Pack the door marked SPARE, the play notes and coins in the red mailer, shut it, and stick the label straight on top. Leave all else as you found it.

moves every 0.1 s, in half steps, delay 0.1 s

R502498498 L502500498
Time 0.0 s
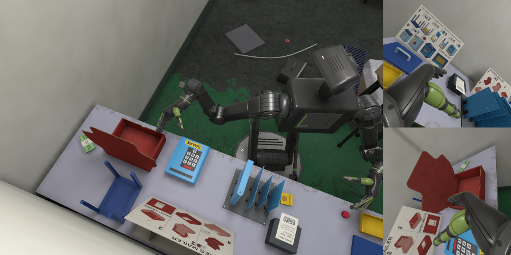C562 R481757384494523403408537514096t515488623i521606624m504606625r487607622l472604602e543805428 L669767315405529490487490599096t515512623i521394624m504394625r487393622l472396602e741813379

R502494498 L502496498
R502482498e500484500 L502484498e500484500
R502466498e500466500 L502468498e500466500
R502452498e498456500 L502454498e500456496
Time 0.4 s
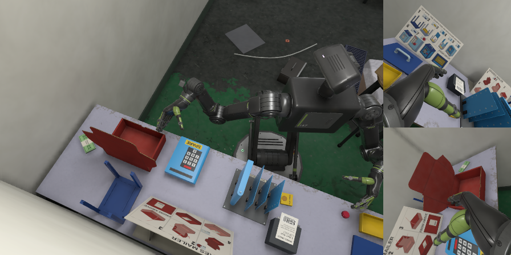C562 R481755384494522403408537514096t515488623i521606624m504606625r487607622l472604602e542803428 L669764315405529490487490599096t515512623i521394624m504394625r487393622l472396602e741811378

R502446498e494452501 L502448498e501454490
R502450498e496454502 L502452498e501456492
R502456498e500460500 L502458498e500460498
R502458498e500462498 L502460498e500460500
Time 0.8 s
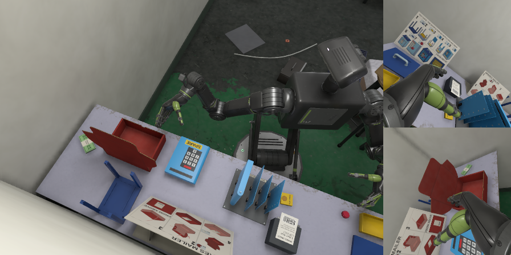C562 R481744384494523403408537514096t515488623i521606624m504606625r487607622l472604602e541793428 L669753315405529490487490599096t515512623i521394624m504394625r487393622l472396602e741801377

R502458498e500462498 L502462498e500462502
R502460498e502462500 L502462498e498462502
R502462498e504464500 L502464498e498462504
R502470498e510468499 L502472498e499466514
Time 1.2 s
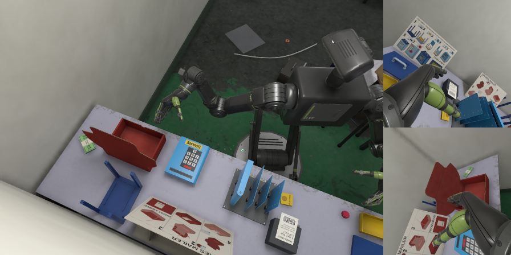C562 R481735384494523403408537514096t515488623i521606624m504606625r487607622l472604602e541784428 L669745315405529490487490599096t515512623i521394624m504394625r487393622l472396602e741793377

Re508482499 L502486498e499480512
hold
hold
hold
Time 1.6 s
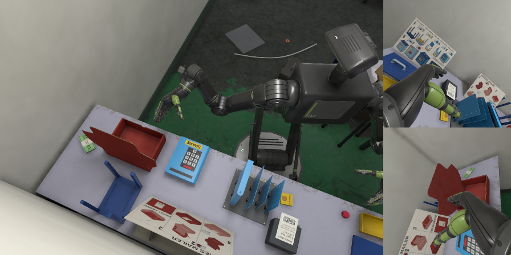C562 R481733384494523403408537514096t515488623i521606624m504606625r487607622l472604602e543780428 L669743315405529490487490599096t515512623i521394624m504394625r487393622l472396602e741788379

hold
hold
B496495494
B487487484
B477477473
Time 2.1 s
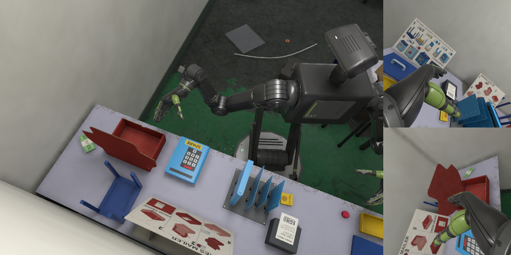C562 R481733385494523403408536515096t515488623i521606624m504606625r487607622l472604602e542780429 L668743315405529491488490599096t515512623i521394624m504394625r487393622l472396602e740788379

B469468463
B463462455
B458459450
B457458449
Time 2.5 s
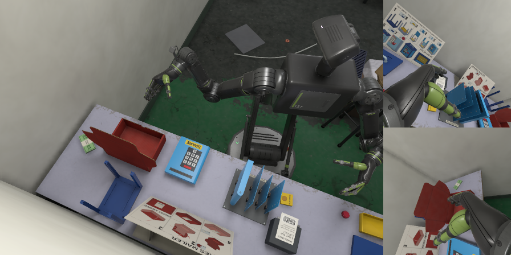C562 R466733417483523404410537524096t515488623i521606624m504606625r487607622l472604602e532780454 L644742327404529501498490599096t515512623i521394624m504394625r487393622l472396602e723788382

B459460451
B464464456
B470470463
B478478473
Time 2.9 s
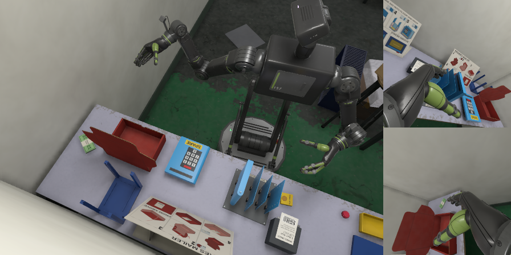C562 R451733464469522407415537537096t515488623i521606624m504606625r487607622l472604602e522780490 L614742349406529515513490599096t515512623i521394624m504394625r487393622l472396602e701788391

B488488485
hold
hold
hold
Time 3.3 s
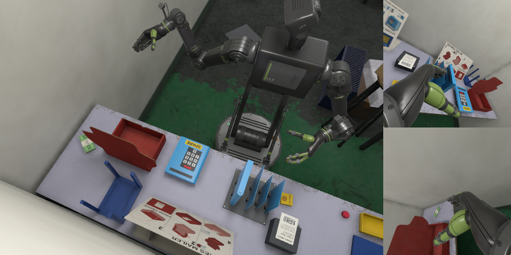C562 R448733481464522409417537542096t515488623i521606624m504606625r487607622l472604602e520780503 L604742357406529520518490598096t515512623i521394624m504394625r487393622l472396602e693788395

hold
hold
hold
hold
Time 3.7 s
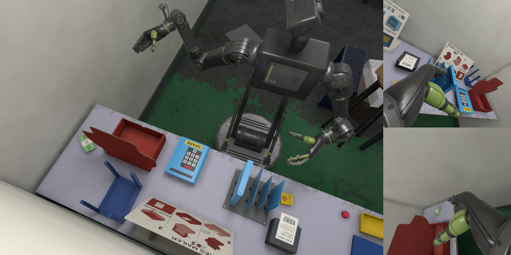C562 R448733480464523409417537542096t515488623i521606624m504606625r487607622l472604602e520780503 L605742356406529520518490598096t515512623i521394624m504394625r487393622l472396602e693788394

hold
hold
hold
R503502494501498508500 L510516497492500499500t500490501i500510501m500511500r500511500l500508504
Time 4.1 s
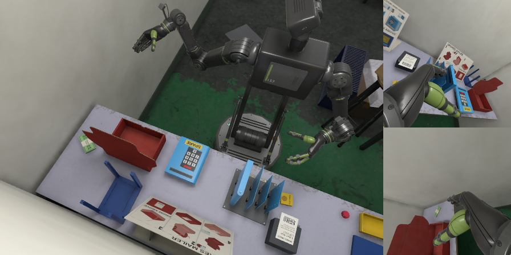C562 R448733480464523409417537542096t515488623i521606624m504606625r487607622l472604602e520780503 L605742356406529520518490598096t515512623i521394624m504394625r487393622l472396602e693788394

R503506490502494516500 L523534494482498500500t500489501i500512501m500512500r500512500l500509505
R505508484504490524500 L535552491474498502500t500487501i500513500m500512500r500511500
R508510481505488531500 L541566492470496501500t500488500i500511500m500512500r500512500l501507503
R508512477505488533500 L543576492468494501500t500488500i500512500m500512500r500512500l501509503
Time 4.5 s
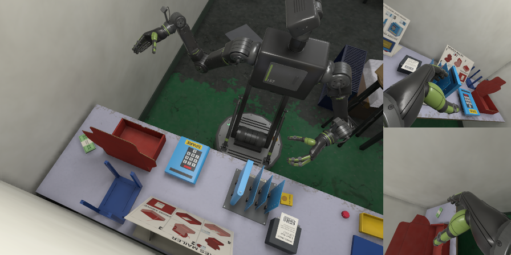C562 R448734478466521408412526539096t515488623i521606624m504606625r487607622l472604602e523784500 L609749355406531516518502598079t515500624i521407625m504406625r488405622l472404607e698791405

R508514475507486533500 L543582492466490501500t500490500i500505500m500510500r500510500l500510502
R508514475507486533500 L541586494466486499500t500496500i500505500m500505500
R509514473507486533500 L540586498468484497500t500501500i500501500m500501500l500504500
R511512469507486533500 L538584502470482495500t500492500i500506500m500502500r500501500
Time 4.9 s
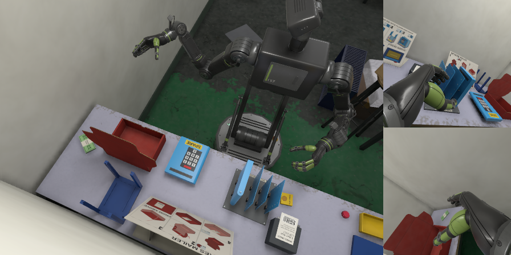C562 R450738473471518406405501530096t515488623i521606624m504606625r487607622l472604602e529790494 L618767353406534502511527596055t515488625i521417625m504419625r488418622l472415609e707791429

R513512465507486533500 L536580503471478491500t500498500i500501500m500501500
R515512463507486533500 L532574505473476489500t500491499i500505499m500503499
R516512461509484531500 L530566505475476488500t500502500i500499500m500500499
R518512459509484531500 L529558507477474484500i500498500m500499500
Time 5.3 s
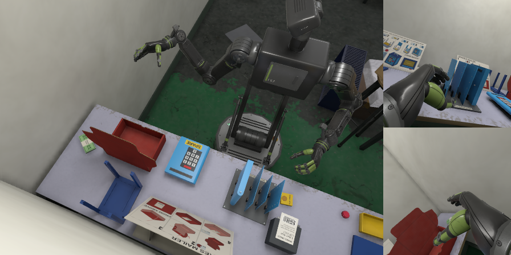C562 R453740466477516404405476519096t515488623i521606624m504606625r487607622l472604602e534795487 L625784354409537480500547588048t515484624i521422625m504420625r488419622l473417610e718782441

R520512458509484531500 L527548509479474484500
R520512458509484531500 L521540512479476484500t500502500
R520512456511482531500 L519534514480478480500
R524512454511484531500 L519528512482478480500
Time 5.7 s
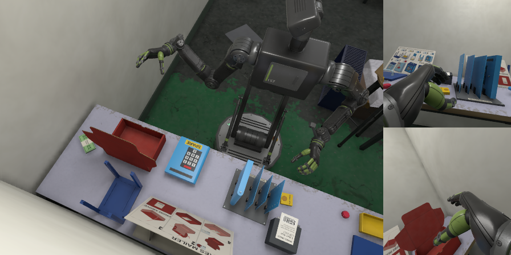C562 R457743457484519403412453505096t515488623i521606624m504606625r487607622l472604602e537797482 L632795356420541457491562578052t515486625i521420625m504419625r488419622l473417610e721779445

R527510450511484531500 L519524510484476480500
R529508448511482529500e502504476 L517520512484476478500
R529510446513482529500 L517518512484478478500
R531510447513484531500 L517514512484478478500
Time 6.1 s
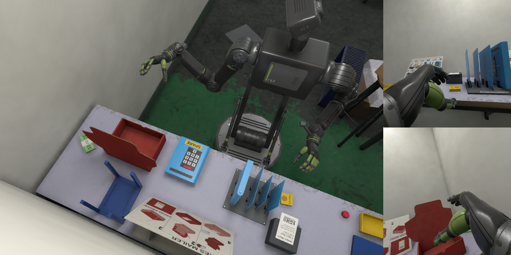C562 R463746447492524403426434490096t515488623i521606624m504606625r487607622l472604602e538798477 L636801358436546438488574566052t515487625i521420625m504419625r488419622l473417610e714782457

R533508445511484531500 L515512511484478476500
R533508445511484529500 L515510509484478476500
R535508443511484529500 L515506509484478478500
R537508443513482529500 L515504511484478478500
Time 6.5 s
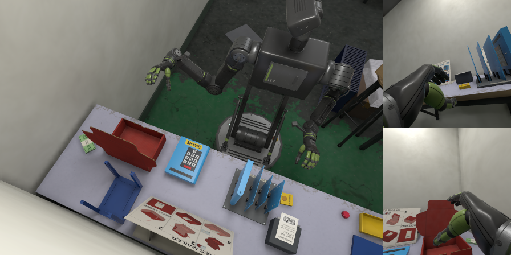C562 R470748435497532405445420475096t515488623i521606624m504606625r487607622l472604602e540799473 L641803360456546423492584554052t515487625i521420625m504419625r488419622l473417610e706783466

R537508443513482529500 L515504509484478476500
R540508441511484531500 L513504509486480477500
R540508441511484531500 L511504507486480479500e477504514
R542508442511484531500 L510504505490484483500e490504503
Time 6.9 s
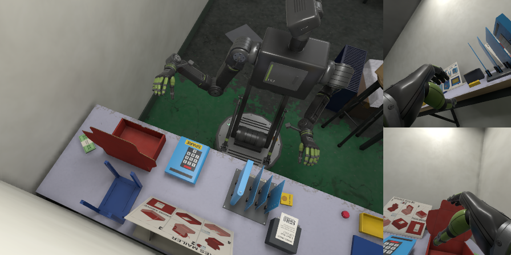C562 R478751423500540408469413462096t515488623i521606624m504606625r487607622l472604602e540799471 L645804363477542412499590543052t515487625i521420625m504419625r488419622l473417610e699784472

R544508442511484531500 L508502503493490489500e498502498
R546508442511484531500
R543508444509484531500e502500482 L502500498498498498500
R545508444509484531500e502500480
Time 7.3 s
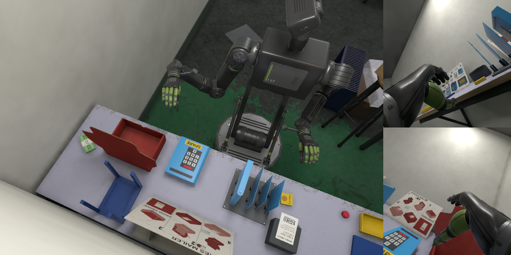C562 R487753411500548412495412452096t515488623i521606624m504606625r487607622l472604602e541799468 L647804364488538408504593537052t515487625i521420625m504419625r488419622l473417610e697784472

R545508446509486531500e498500504
R545508448507486531500e494498522
R547508450507484533500
R547508450507484533500
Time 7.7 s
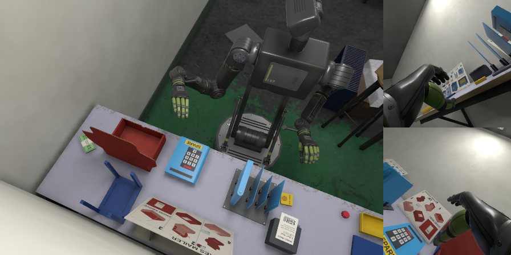C562 R497755399497554416522418447096t515488623i521606624m504606625r487607622l472604602e541799468 L647804364489537408505593537052t515487625i521420625m504419625r488419622l473417610e697784472

R547510450507484533500
R548510454505484533500
R548508456503484532500
R548508458503484532500
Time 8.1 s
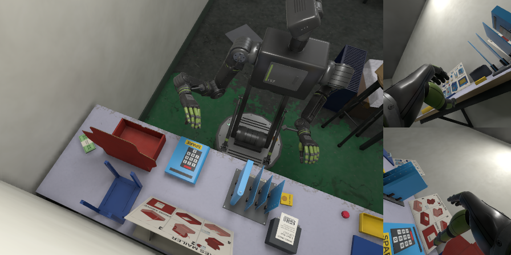C562 R507758389493557418548429448096t515488623i521606624m504606625r487607622l472604602e539799467 L647804364489537408505593537052t515487625i521420625m504419625r488419622l473417610e697784472

R548510462503484532500
R548510464503484532500e497498488
R547510466501484532500e497498486
R547510470501484532500e495498489
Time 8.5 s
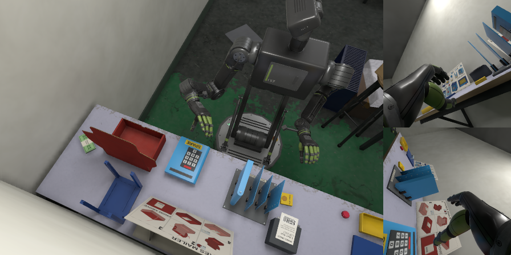C562 R517760380489556418570446453096t515488623i521606624m504606625r487607622l472604602e538798465 L647804364489537408505593537052t515487625i521420625m504419625r488419622l473417610e697784472

R547510474501484532500e493498491
R544508476499484530500
R544510478499482532500
R544510480501482532500
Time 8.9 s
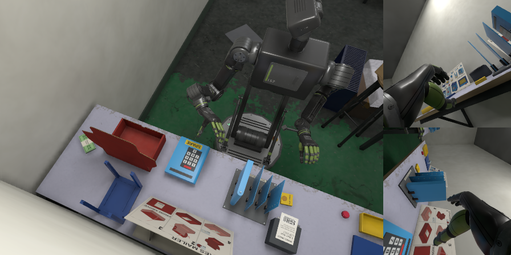C562 R527762374485553417586465462096t515488623i521606624m504606625r487607622l472604602e537798463 L647804364489537408505593537052t515487625i521420625m504419625r488419622l473417610e697784472

R544510482499484532500
R544510484499484530500
R540508484499484528500e493496487
R531506487500488522500e497496486
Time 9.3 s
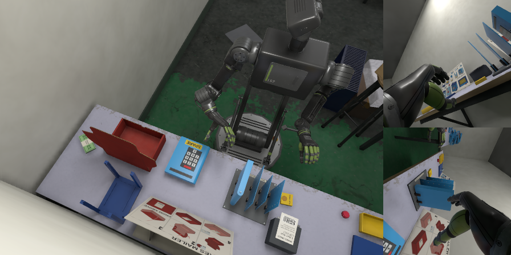C562 R537764370482549415596488473096t515488623i521606624m504606625r487607622l472604602e534797461 L647804364489537408505593537052t515487625i521420625m504419625r488419622l473417610e697784472

R523506490501492514500 L500500498
R511502495499496508500
R502500498500498502500
hold
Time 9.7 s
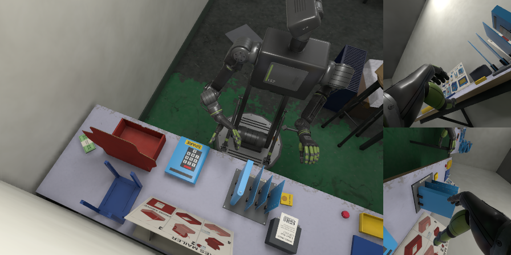C562 R541765368482547413598500479096t515488623i521606624m504606625r487607622l472604602e533796459 L647804364489537408504593537052t515487625i521420625m504419625r488419622l473417610e697784472

hold
hold
hold
R500498498
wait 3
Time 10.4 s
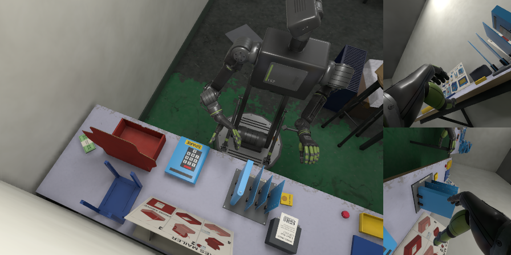C562 R541765368482547413598500480096t515488623i521606624m504606625r487607622l472604602e533796459 L647804364489537408504593537052t515487625i521420625m504419625r488419622l473417610e697784472

B500498499
B501492497
B502484495
B503476492
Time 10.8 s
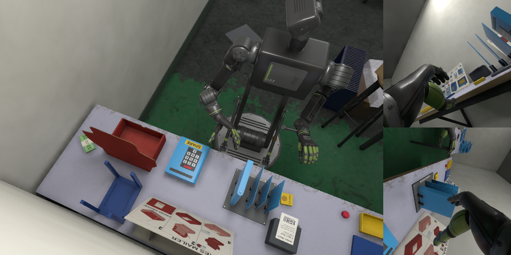C562 R540765369481547414598500479096t515488623i521606624m504606625r487607622l472604602e532796460 L645805364488537408504593537052t515487625i521420625m504419625r488419622l473417610e696784472

B503468488
B504461485
B505454483
B505449482
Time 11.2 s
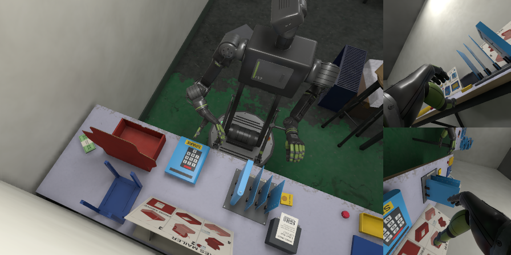C562 R521765376478547414597500475096t515488623i521606624m504606625r487607622l472604602e519796466 L626804367485537408506593537052t515487625i521420625m504419625r488419622l473417610e683784473

B505444480
B506440478
B506437477
B506435477
